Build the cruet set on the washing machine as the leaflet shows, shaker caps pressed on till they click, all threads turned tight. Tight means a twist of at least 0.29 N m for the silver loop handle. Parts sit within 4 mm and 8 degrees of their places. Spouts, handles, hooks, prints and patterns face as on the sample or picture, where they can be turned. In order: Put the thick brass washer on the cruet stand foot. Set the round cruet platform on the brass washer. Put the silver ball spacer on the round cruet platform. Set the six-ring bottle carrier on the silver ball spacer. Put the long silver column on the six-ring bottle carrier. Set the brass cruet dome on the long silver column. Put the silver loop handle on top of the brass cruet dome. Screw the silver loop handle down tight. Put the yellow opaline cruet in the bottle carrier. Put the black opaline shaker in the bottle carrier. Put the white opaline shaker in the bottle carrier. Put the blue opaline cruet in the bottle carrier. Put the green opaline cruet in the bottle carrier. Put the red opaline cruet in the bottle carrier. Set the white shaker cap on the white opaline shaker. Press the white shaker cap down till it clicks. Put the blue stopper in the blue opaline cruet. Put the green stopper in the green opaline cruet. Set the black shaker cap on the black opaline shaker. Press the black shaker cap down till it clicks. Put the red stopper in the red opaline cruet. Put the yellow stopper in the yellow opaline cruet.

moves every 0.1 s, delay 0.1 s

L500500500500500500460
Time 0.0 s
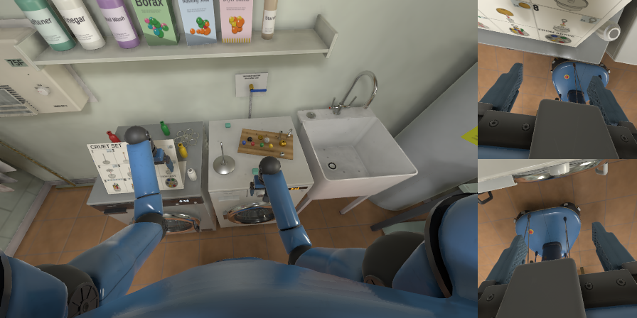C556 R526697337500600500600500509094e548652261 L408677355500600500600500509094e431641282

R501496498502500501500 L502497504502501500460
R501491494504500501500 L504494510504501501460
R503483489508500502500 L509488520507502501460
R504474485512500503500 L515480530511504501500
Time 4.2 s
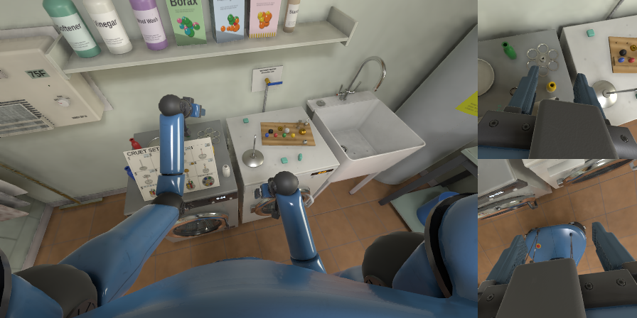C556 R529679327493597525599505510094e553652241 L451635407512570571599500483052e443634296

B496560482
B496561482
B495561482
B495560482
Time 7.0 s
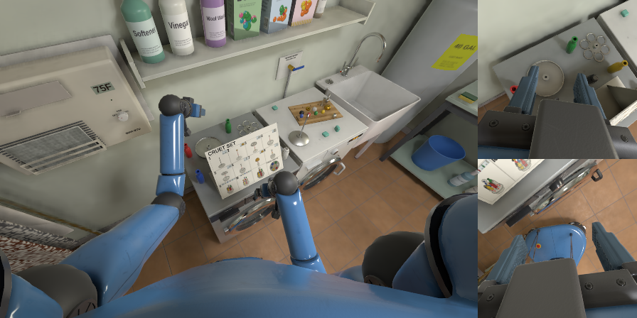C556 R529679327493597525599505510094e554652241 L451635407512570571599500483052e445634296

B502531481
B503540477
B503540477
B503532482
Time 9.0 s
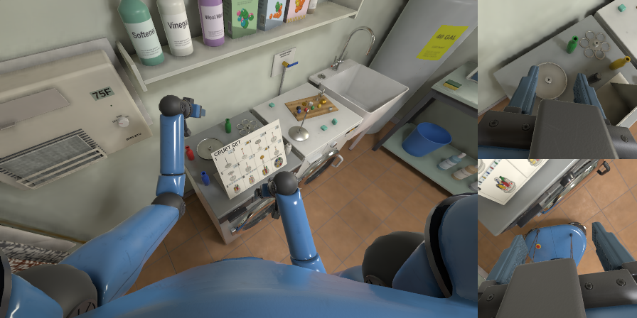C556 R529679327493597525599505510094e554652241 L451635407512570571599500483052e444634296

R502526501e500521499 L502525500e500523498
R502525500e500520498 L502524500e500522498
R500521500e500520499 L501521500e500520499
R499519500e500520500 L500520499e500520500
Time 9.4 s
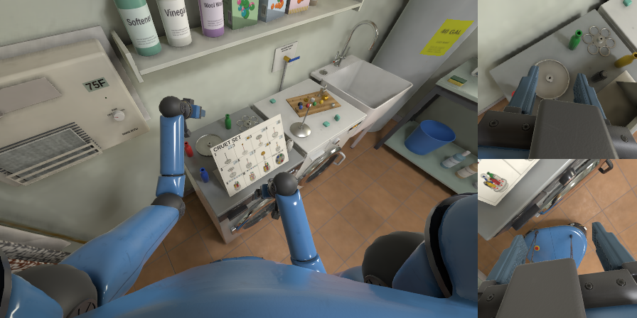C556 R529680327493597525599505510094e554652240 L451637407512570571599500483052e443634295

R499520500e500520500 L499520499e500520500
R499520499e500520499 L499520500e500520500
R500519499e500520500 L500519500e500520501
R501519500e500521500 L501519500e500520501
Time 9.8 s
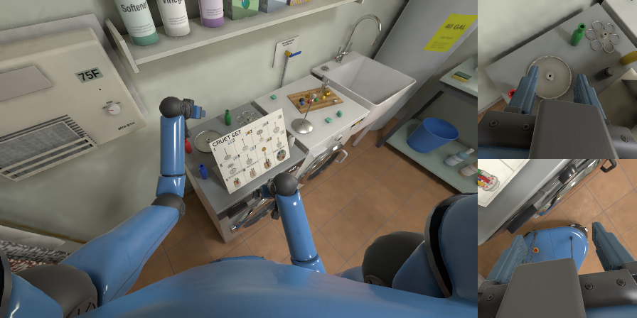C556 R529681327493597525599505510094e554652240 L451637407512570571599500483052e444634295

R501519500e500521501 L500519500e500520500
R500521500e500520500 L500521500e500521500
R499520500e500520500 L500520500e500520500
R500519500e500520500 L500519499e500520500
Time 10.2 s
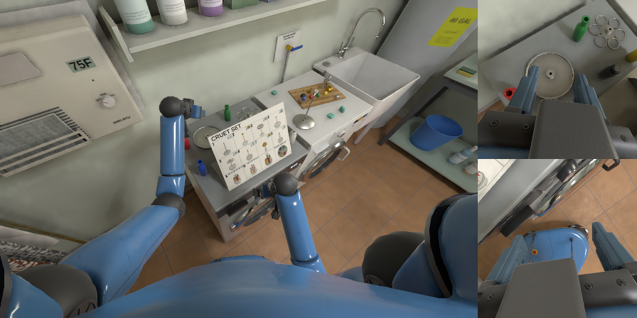C556 R529681327493597525599505510094e554652240 L451637407512570571599500483052e444634295

R500519500e500520501 L500518499e500520500
R500519500e500520500 L500519500e500520500
R500518500e500520500 L500519500e500519501
R500515500e500520502 L500516500e500519502
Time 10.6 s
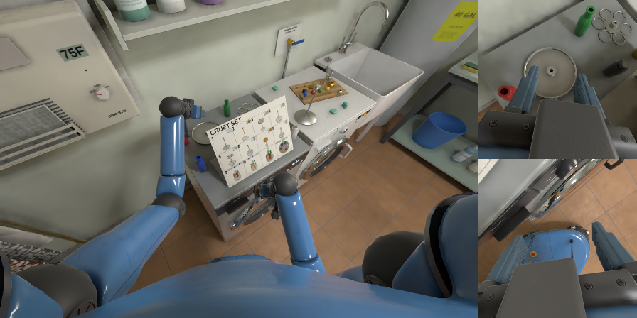C556 R529680327493597525599505510094e554652240 L451637407512570571599500483052e444634296

R500510500e499517502 L500510500e500515503
R500504500
hold
hold
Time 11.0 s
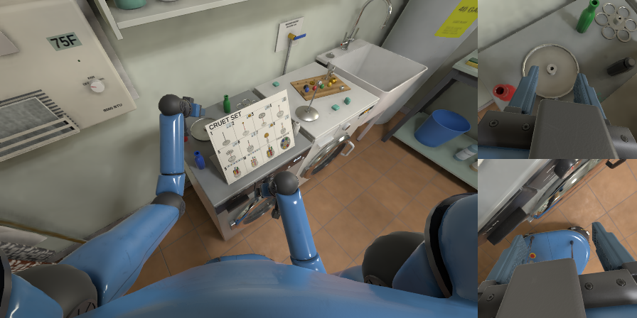C556 R529678327493597525599505510094e554652241 L451635407512570571599500483052e444633296

R500501499
hold
L500501500
L500506504500501500500
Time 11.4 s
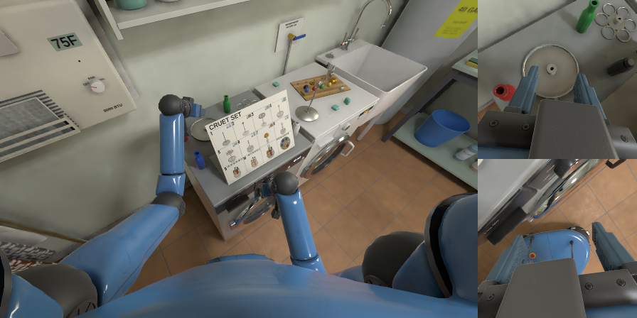C556 R529679327493597525599505510094e554652241 L451635407512570571599500483052e444633296

L501512510499502500500
L502522517498503501500
L504532523497504501500
L504541525497505501500
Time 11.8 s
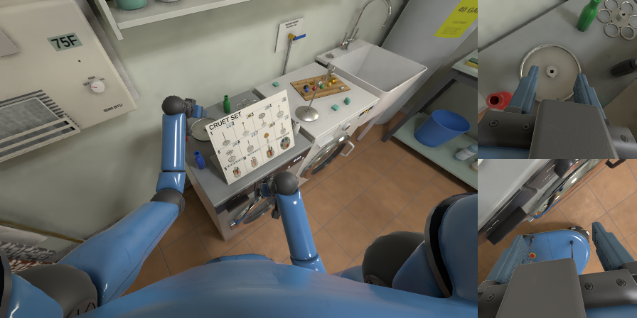C556 R529679327493597525599505510094e554652241 L452642413514571569598500480052e444632298

L503545524497506501500
L502541518497505500500
L501533512498503500500
L500524507499502501500
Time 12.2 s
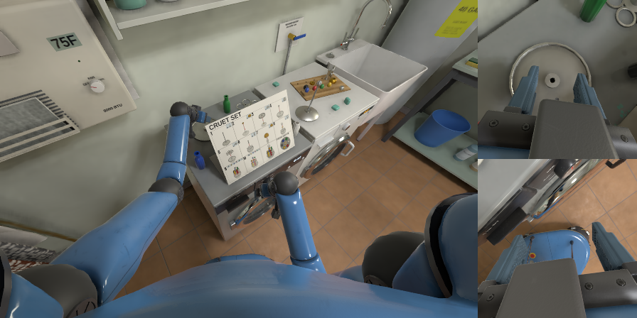C556 R529679327493597525599505510094e554652241 L453661422519575564596500472052e443626304

L500516503
L500508501
hold
hold
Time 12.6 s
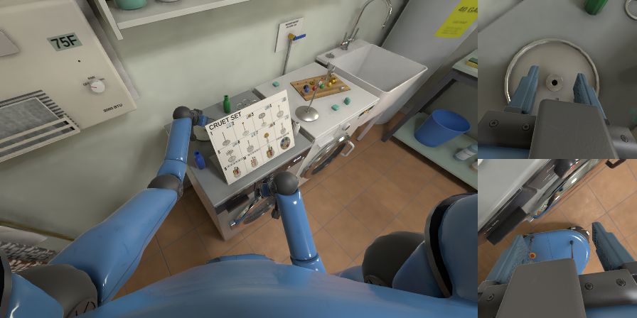C556 R529679327493597525599505510094e554652241 L453667424519575563596500471052e443624307

R500496500500500500463 L500506501
R500491500 L501514502499501500500
R500487500 L501519503
R500485500 L501520503
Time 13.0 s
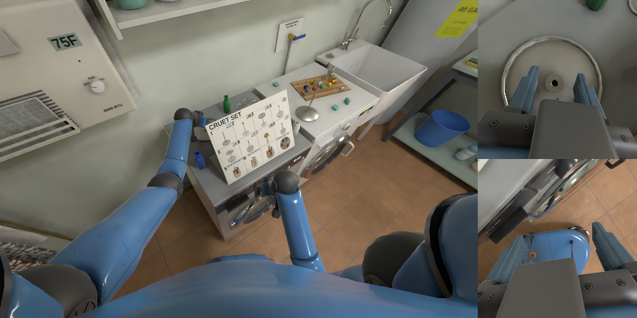C556 R529676327493597525599505510093e553653242 L453671424519576562595500470052e443623308

R500488500 L501516503500500499500
R500491500 L501511502500500499460
L500505500500500500460
L500501499500500500460
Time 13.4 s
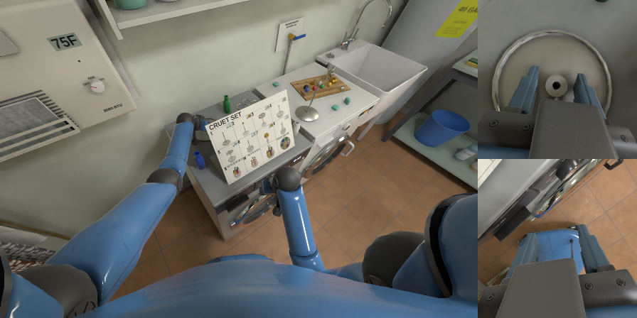C556 R529671327493597525599505510057e553653244 L453678425520576562595499470052e443620310

R500500499
L500499500500500500460
L500499500500500500467
hold
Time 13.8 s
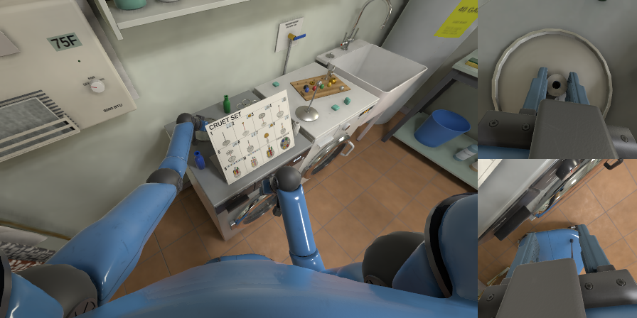C556 R529671327493597525599505510057e553653244 L453678425520576562595499470029e443620310

hold
L500499500
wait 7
L500498500
L500491500
L500482500
L500473500
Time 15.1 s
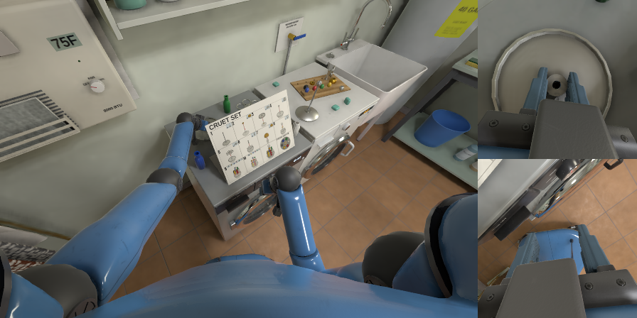C556 R529671327493597525599505510057e553653244 L453676425520576562595499470029e443620310

L499464499
L499453497501500500500
L498444494
L496441489501499500500
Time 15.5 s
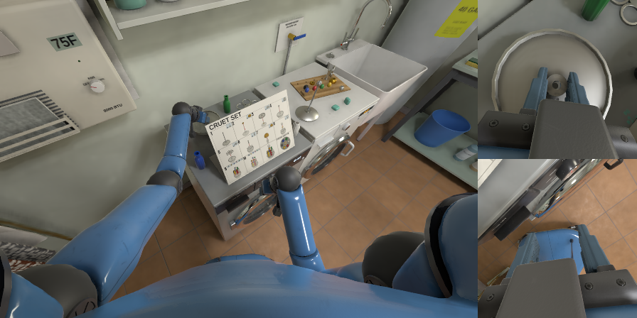C556 R529671327493597525599505510057e553653244 L453661425520575563595499470029e443622308

L493440484502498500500
L490442480502497500500
L485443477502496501500
L480447474503494501500
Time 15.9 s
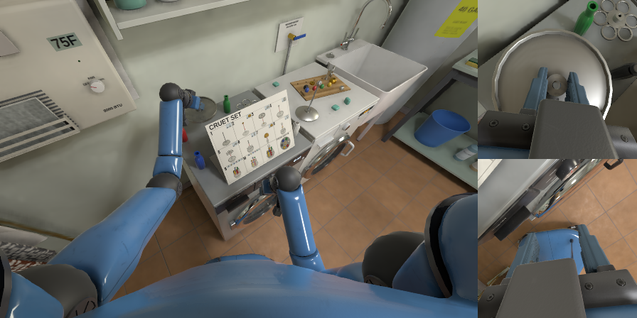C556 R529671327493597525599505510057e553653244 L450635418518574565596500473029e442623307

L476450471504492501500
L472453469505491500500
L470454467505489500500
L469458464505488500500
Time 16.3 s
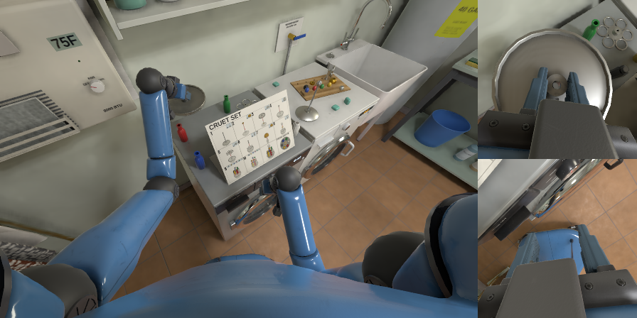C556 R529671327493597525599505510057e553653244 L440612406509570571599503484029e439625305

L470461462506488500500
L472465460506488499500
L475469459506488498500
L480475464505489499500
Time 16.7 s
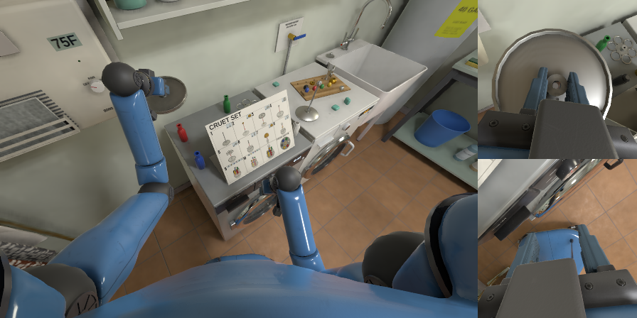C556 R529671327493597525599505510057e553653244 L427595389496564577600503502029e435627303

L484482470504491499500
L490488479503494499500
L494493486502496499500
L497497493
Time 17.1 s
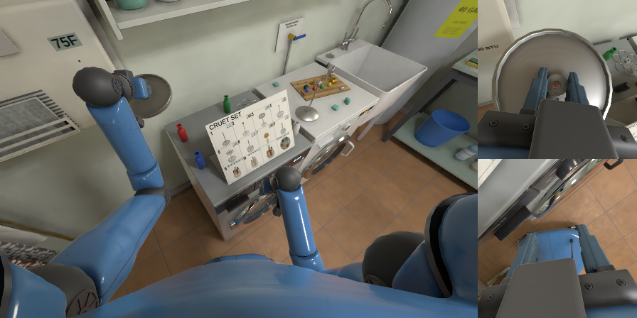C556 R529671327493597525599505510057e553653245 L421587376487558580599500516029e433628302

hold
L500499500
hold
L500499500
hold
B500497502
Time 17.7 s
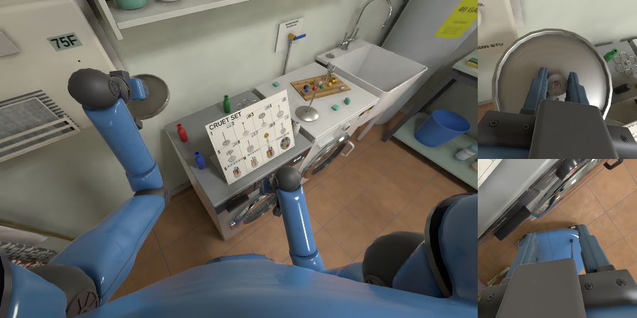C556 R529671327493597525599505510057e553653244 L420586374486558580598499517029e433628302

B502487506
B505473513
B507460520
B509450525
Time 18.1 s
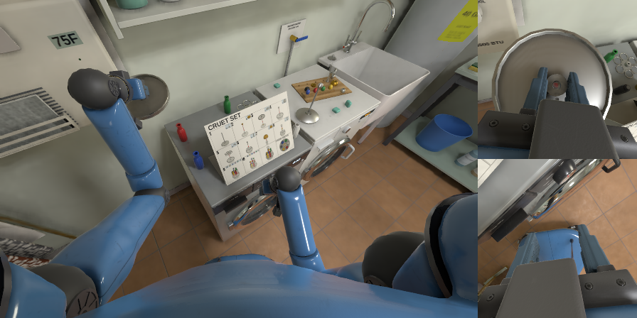C555 R530671327493597525599504510057e553653244 L420586374487558580598499517029e433628303

B510443527
B511441529
B510442529
B510447527
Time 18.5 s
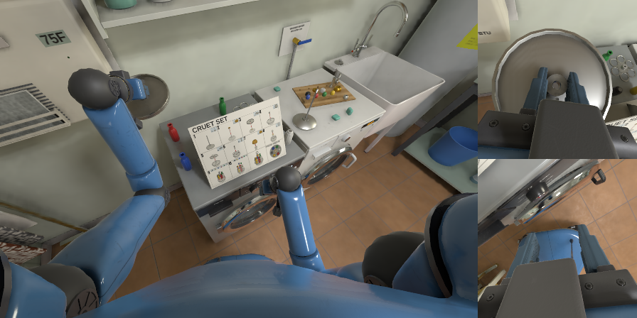C556 R528671327493597525599505510057e549653243 L420586374486558580598500517029e429628302

B508455523
B506466518
B504479511
B502491504
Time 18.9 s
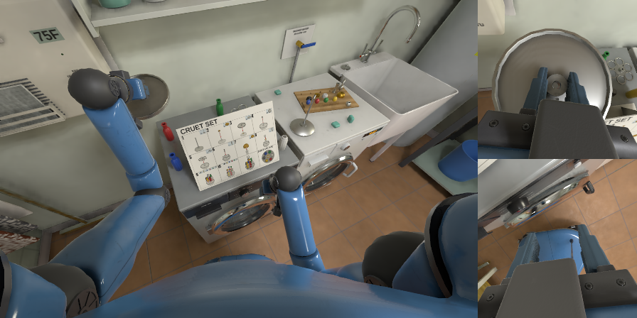C556 R528672326492597525599505510057e550653243 L419586374486558580598500517029e430628301

B500497501
B501494502
B503487504
B504479505
